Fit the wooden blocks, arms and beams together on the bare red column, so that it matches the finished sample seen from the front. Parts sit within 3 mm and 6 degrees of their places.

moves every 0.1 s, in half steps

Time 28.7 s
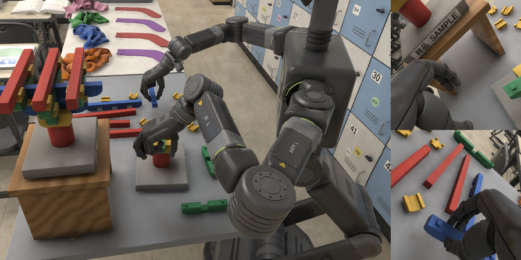C537 R468672533500600501403500476015t515531624i523561626m507561625r490540558l479541553e551621592 L483646416499600500600501507057t515489625i524417625m506417626r490460566l479461559e534608345

R521442428502456499500e478470489 L502492415
R525450420500456500500e474474485 L502492431
R524458416500458500500m499493497r499501499e471480480 L501494455
R525464414501458502500e467486476 L502496477
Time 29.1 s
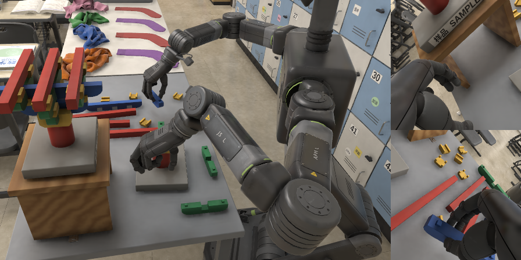C537 R472664519499600501412500453015t515531625i524560626m507561625r490541557l478541551e546617589 L483645404499600500600501507057t515489625i524417625m506417626r490460566l479461559e549608338

R525464414501458502500e466488471
R525466414500456500500r500502499e463488468
R524462416500458500500e462486464
R524466416500458500500e461488462
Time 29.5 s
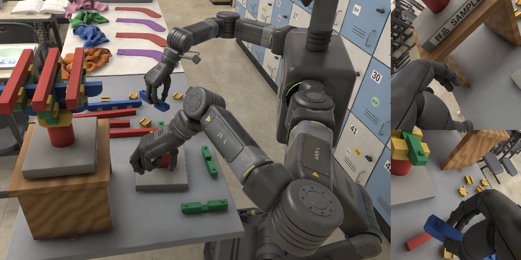C537 R476658503499600502429500430015t515531625i524560626m506561625r490543556l478542551e539614583 L483645403499600500600501507057t515489625i524417625m506417626r490460566l479461559e550608338

R525462414500458503500e461486459
R526466416500458500500
R525464417500458500500
R525464417498458501500
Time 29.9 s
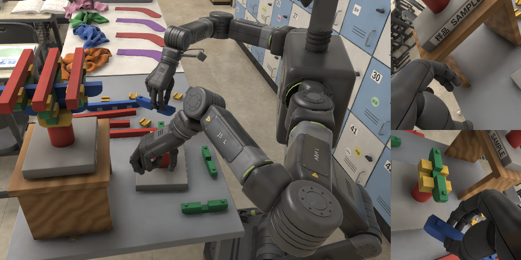C537 R481650484498600502454500411015t515531625i524560626m506561625r490543556l478541551e531612574 L483645403499600500600501507057t515489625i524417625m506417626r490460566l479461559e550608338

R526464416500458503500
R526464416500458503500
R525464414500458503500
R525468414498458501500
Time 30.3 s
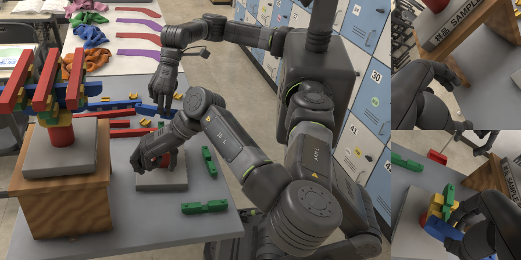C537 R486644467496600501481500402015t515531625i524560626m506561625r490543556l478541551e524610562 L483645403499600500600501507057t515489625i524417625m506417626r490460566l479461559e550608338

R525478417500460500500e469490425
R524492423498462501500e473496426
R518510441500468503500
R513526466498478501500
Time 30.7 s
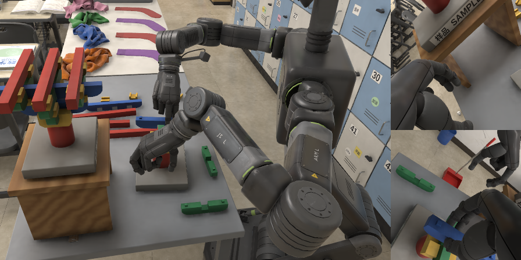C537 R490644453495600500505500400015t515531625i524560626m506561625r490543556l478541551e518610548 L483645403499600500600501507057t515489625i524417625m506417626r490460566l479461559e550608338

R505526488500488500500
hold
R501502502
hold
hold
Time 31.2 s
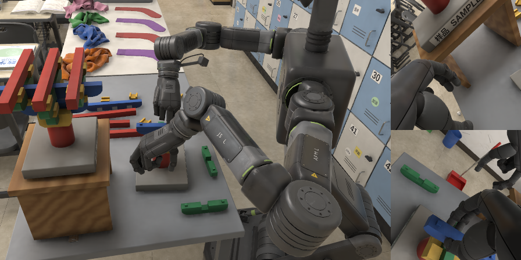C537 R490647452495600500508500400015t515531625i524560626m506561625r490543556l478541551e518612546 L483645403499600500600501507057t515489625i524417625m506417626r490460566l479461559e550608338

hold
L503498503
R502498506 L502498506
hold
hold
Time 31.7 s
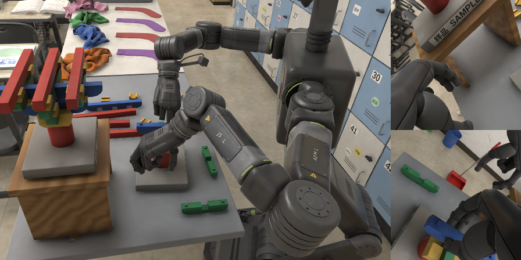C537 R490647453495600500508500400015t515531625i524560626m506561625r490543556l478541551e518612547 L483645403499600500600501507057t515489625i524417625m506417626r490460566l479461559e549608338

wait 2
R501502502500502500500
R501506502500502497500
R501508502
R501506502499502498500
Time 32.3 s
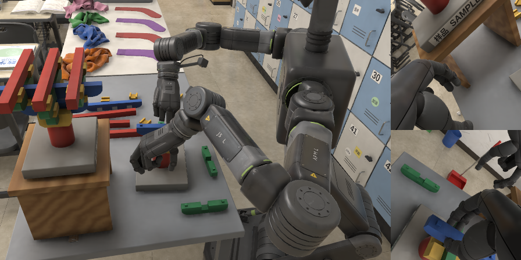C537 R490648453496600500507500400015t515531625i524560626m506561625r490543556l478541551e518613546 L483645403499600500600501507057t515489625i524417625m506417626r490460566l479461559e549608338

R501510502
R503514500
R503516500
R503514500
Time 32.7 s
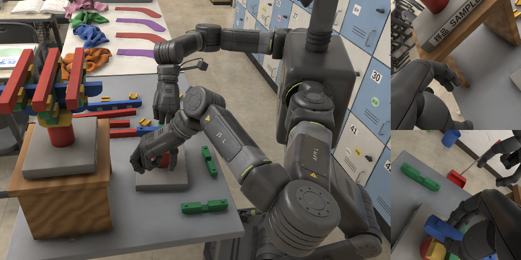C537 R490651452497600499506499400015t515531625i524560626m506561625r490543556l478541551e518615547 L483645403499600500600501507057t515489625i524417625m506417626r490460566l479461559e549608338

R501514502
R503516503
R503516503
R501516502
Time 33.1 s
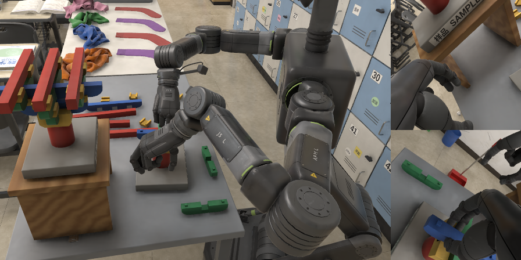C537 R490654453497600499506499400015t515531625i524560626m506561625r490543556l478541551e518617547 L483645403499600500600501507057t515489625i524417625m506417626r490460566l479461559e549608338

R501510502
hold
hold
hold
R503498500t502511497i499494498m500495498
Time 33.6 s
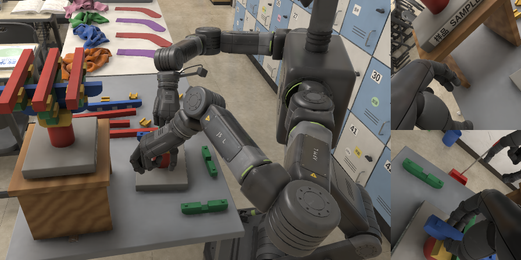C537 R490656453497600499506499400015t515531625i524560626m506561625r490543556l478541551e519618547 L483645403499600500600501507057t515489625i524417625m506417626r490460566l479461559e549608338

R501500502t501504499i500498499m500498499
Rt500499500i500501500m500501500
R501500502t500499500i500501500
Rt500498500i500502500m500502500
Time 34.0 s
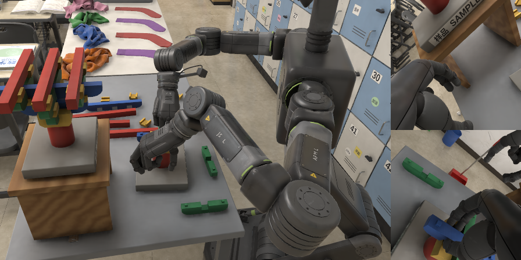C537 R490656452496600499506499400019t516528625i524562626m506562625r490543556l478541551e519618547 L483645403499600500600501507057t515489625i524417625m506417626r490460566l479461559e549608338

R503494503t500498500i500503500m500503500
R505482506t500495500i500507500m500506500r500499501l500499501
R506466513t500491500i500511500m500511500r500499502l500499504
R511460535t500486500i500515500m500514500r500498506l500499503e507476528
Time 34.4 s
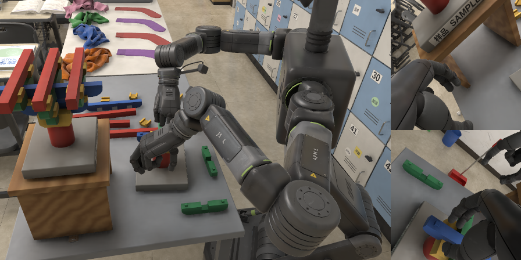C537 R490652454496600499507500400034t515522625i524571626m506571625r490542558l478540553e519617548 L483645403499600500600501507057t515489625i524417625m506417626r490460566l479461559e549608338

R518462560t500486500i500515500m500515500r500499504l501499506e516478551
R526470588500502497500r500497504e527486574
R531478604r500498503l501499504e536496584 L503498503499500498500
R535484614502500496500r500499503l500500502e547502594
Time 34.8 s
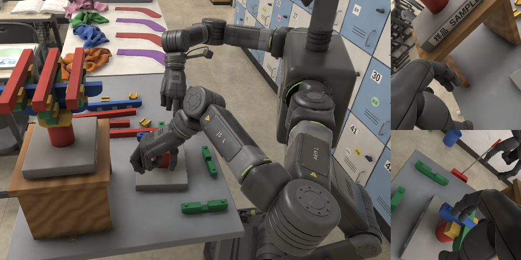C537 R494647468497600499506500400057t515511625i524583626m506583625r490539563l479539558e524614561 L483645403499600500600501507057t515489625i524417625m506417626r490460566l479461559e549608338

R536488616502500496500l500500501e554504593
R534490610l500500501e556504583
R531492597500500497500t500501500r500501502e554502572
R525492578500500497500
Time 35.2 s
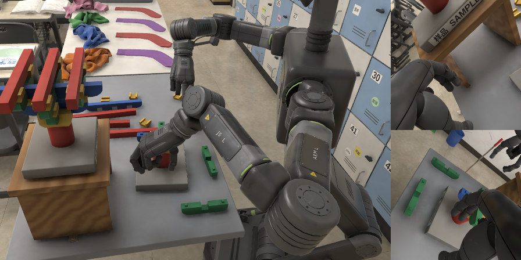C537 R500645488498600500506500400058t515510625i524583626m506583625r490540565l478539560e534615578 L483645404500600500600500507057t515489625i524417625m506417626r490460566l479461559e549608338

R518496560
R511496535
hold
hold
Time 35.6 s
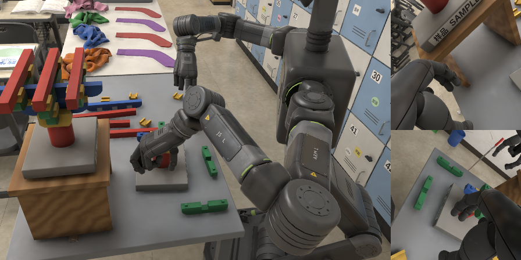C537 R503645496499600500505500400058t515511625i524583626m506583625r490540566l479539560e539615583 L483645403500600500600500507057t515489625i524417625m506417626r490460566l479461559e549608338

hold
B501498501
B504491506
B508482513
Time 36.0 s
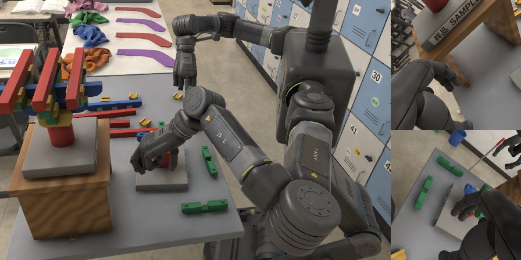C537 R502645496500600500506500400058t515511625i524583626m506583625r490540566l479539560e538615584 L484645403500600500600500508057t515489625i524417625m506417626r490460566l479461559e550608339

L501496507500500500500 B512472519
B516463525
B520454530
B524448536
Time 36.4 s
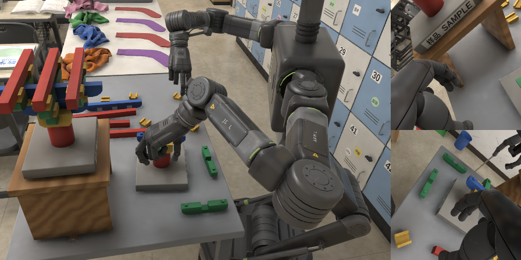C537 R498645506499600500513500401058t515511625i524583626m506583625r490540566l479539560e528615596 L485645412500600500599500514057t515489625i524417625m506417626r490460566l479461559e555608352

B526443539
L497500500 B528439542
B529436543
B530434545
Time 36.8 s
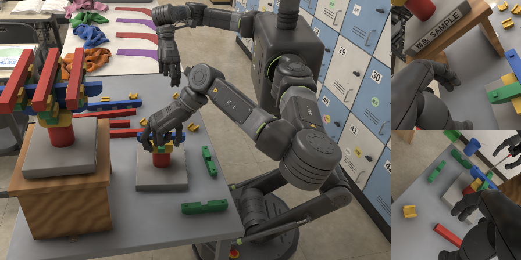C537 R486645523500600500526500403058t515511625i524583626m506583625r490540566l479539560e506615613 L486645428500600500596500528057t515489625i524417625m506417626r490460566l479461559e563608375

B530435545
B529437543
B527442540
B525446537
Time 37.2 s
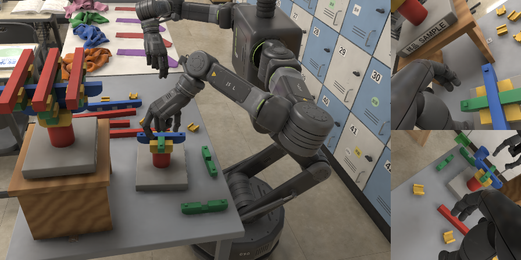C537 R473645537500600500537500407058t515511625i524583626m506583625r490540566l479539560e482615629 L485645443500600500592500539057t515489625i524417625m506417626r490460566l479461559e568608399

R502498499 B522453533
B518460527
B513469521
B509478515
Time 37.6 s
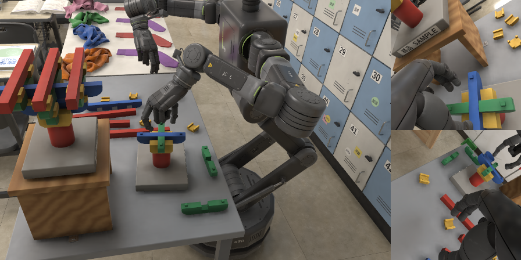C537 R464645545500600500544500410058t515511625i524583626m506583625r490540566l479539560e465615637 L483645452500600500589500546057t515489625i524417625m506417626r490460566l479461559e569608416

B505488509
hold
hold
hold
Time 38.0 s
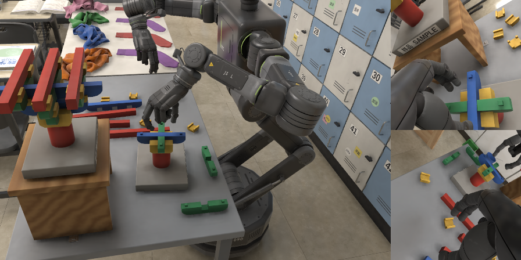C537 R464645544500600500545500411058t515511625i524583626m506583625r490540566l479539560e462615639 L483645452500600500588500547057t515489625i524417625m506417626r490460566l479461559e570608419

hold
hold
hold
hold
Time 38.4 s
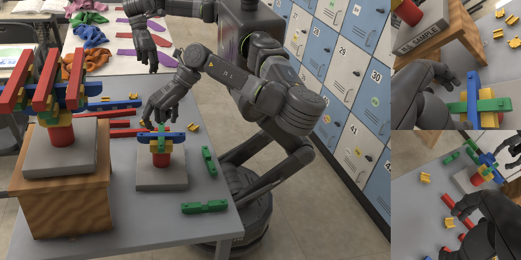C537 R464645545500600500545500411058t515511625i524583626m506583625r490540566l479539560e462615639 L483645452500600500589500547057t515489625i524417625m506417626r490460566l479461559e570608418

hold
hold
hold
hold
L495480507500502500500
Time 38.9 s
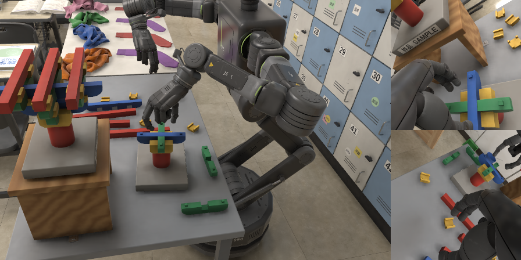C537 R464645545500600500545500411058t515511625i524583626m506583625r490540566l479539560e462615639 L483645452500600500589500547057t515489625i524417625m506417626r490460566l479461559e570608418

L483464511497506500500
L458462524496508498500
L434478536496510498500
L409498547496512498500
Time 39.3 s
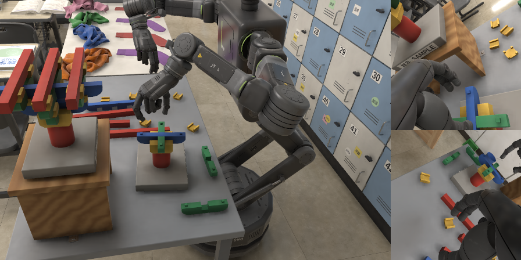C537 R464645545500600500545500411058t515511625i524583626m506583625r490540566l479539560e462615639 L474639456501600498591500541057t515489625i524417625m506417626r490460566l479461559e559608418

L397514551496514498500
L392524551496514498500
L389526548494516499500e388504531
L386524538494516499500
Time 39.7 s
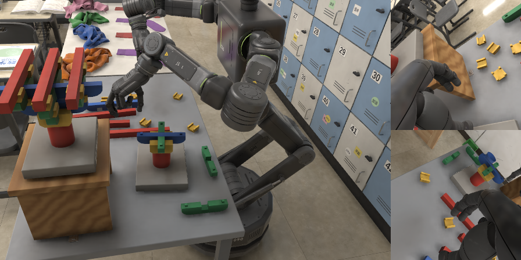C537 R463645545500600500545500411058t515511625i524583626m506583625r490540566l479539560e462615639 L453644465502600495595499532057t515489625i524417625m506417626r490460566l479461559e536609422

L384520526494514499500
L382518514496514501500
L379518504494514502500
L378518497494516502500
